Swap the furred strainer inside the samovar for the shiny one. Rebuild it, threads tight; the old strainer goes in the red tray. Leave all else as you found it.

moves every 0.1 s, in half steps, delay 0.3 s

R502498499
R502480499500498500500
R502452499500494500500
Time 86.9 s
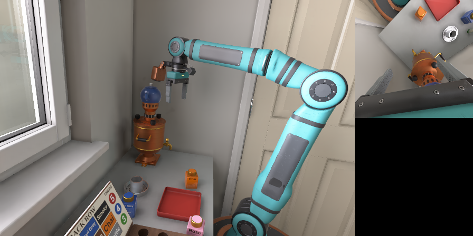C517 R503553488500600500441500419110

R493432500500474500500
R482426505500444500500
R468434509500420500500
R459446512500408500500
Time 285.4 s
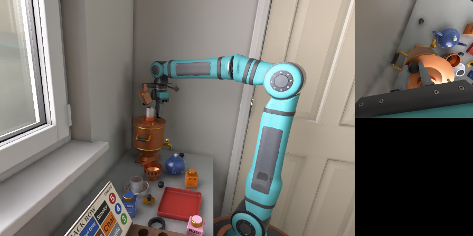C517 R482580511500600500566500425025

R501498497500484500509
R501498497500504500500
R502498499500546500500
R502498499500592500500
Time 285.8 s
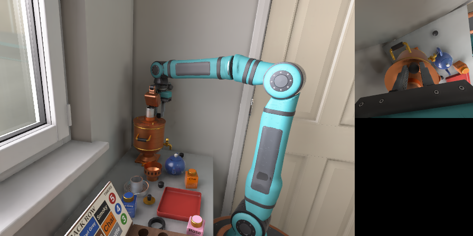C517 R482580510500600500595500468035

R502498499501624502500
R502498499501636502500
R501498499500638500500
R503498499500638500500
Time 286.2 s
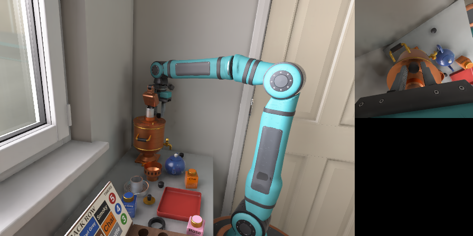C517 R482581510500600500573500431034

R503498499500638500500
R502496498502638500500
R502496498500638500500
R501498498500630500500
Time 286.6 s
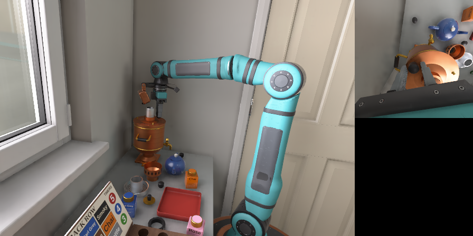C517 R482581510500600500498500400034

R502498499500592500500
hold
hold
R501498499500502500466
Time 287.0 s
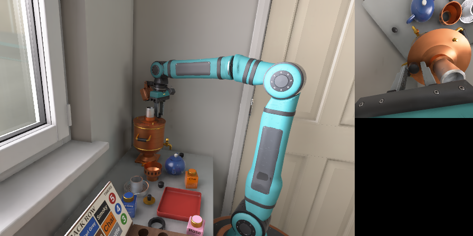C517 R482580510500600500434500425034

hold
R501500499
hold
hold
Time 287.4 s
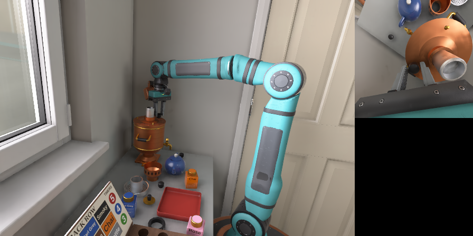C517 R482580510500600500425500434025

hold
R501500499500454500500
R501500499500408500500
R501500499500374500500
R502500499500364500500
R502500499500360500500
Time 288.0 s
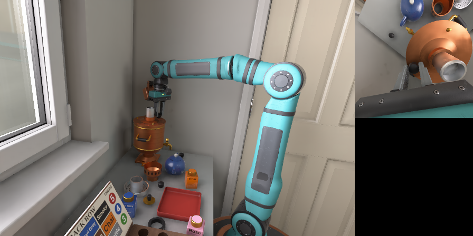C517 R482580510500600500442500419025

R502500498500360500500
R500500498500360500500
R500500498500360500500
R501500498500360500500
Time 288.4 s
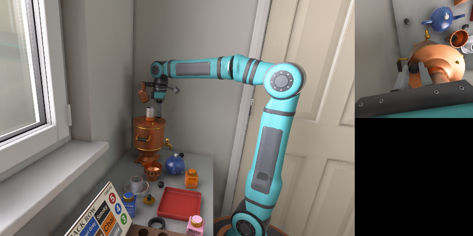C517 R482580510500600500520500402025

R501500498500368500500
R501500499500406500500
R501500497500450500510
R501500497500484500509
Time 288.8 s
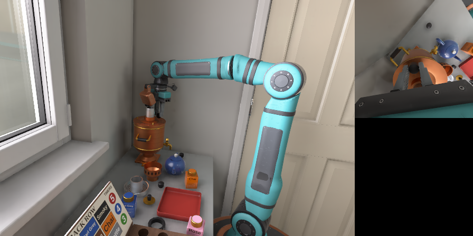C517 R482580511500600500586500448025

hold
hold
R502496499500508500500
R502496499500546500500
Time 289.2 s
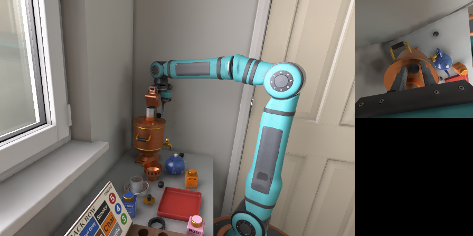C517 R482581510500600500595500468034

R502498499500590500500
R502498499500622500500
R502498499501634502500
R501496499501638501500
R501498498502638501500
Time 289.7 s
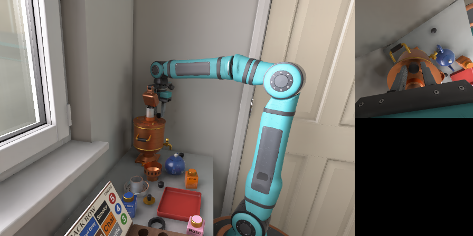C517 R482580510500600500579500439034

R503498499500638500500
R502498498500638502500
R502496498500638502500
R501496498500630500500
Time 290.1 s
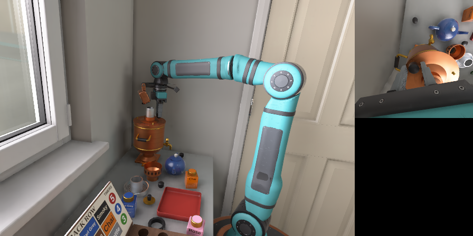C517 R482580510500600500508500400034

R502498499500592500500
R502498499500548500500
R501498499
R501498499500502500466
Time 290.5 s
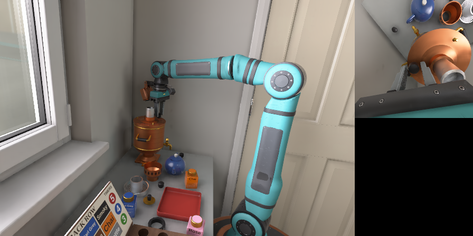C517 R482580510500600500434500425034

hold
hold
hold
hold
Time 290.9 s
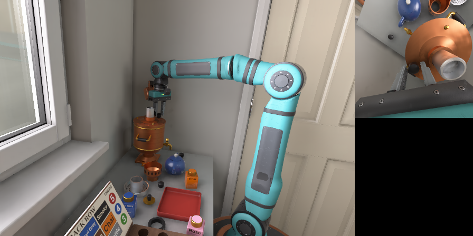C517 R482580510500600500425500434025

hold
R501500499500454500500
R501500499500408500500
R501498499500374500500
R502498499500364500500
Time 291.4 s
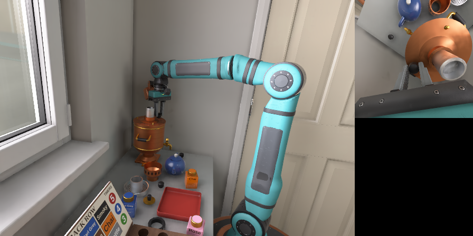C517 R482580510500600500429500429025

R502498499500362500500
R502498498500362500500
R502498498500362500500
R500498498500362500500
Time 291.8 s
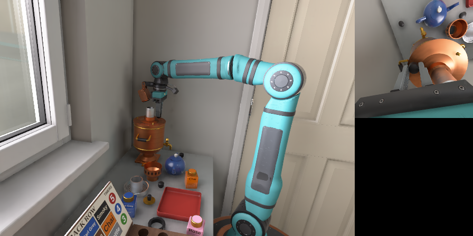C517 R482580510500600500500500400025

R501498498500362500500
R501498498500368500500
R501498499500408500500
R502498499500452500510
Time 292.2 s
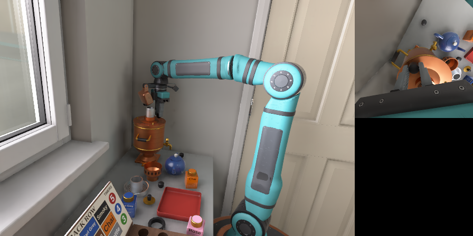C517 R482580511500600500574500433025

R501498497500484500509
hold
hold
R502498499500510500500
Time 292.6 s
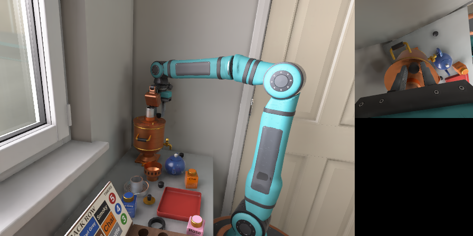C517 R482580510500600500595500468034

R502498499500548500500
R502498499500592500500
R502498499501622502500
R502498499501634502500
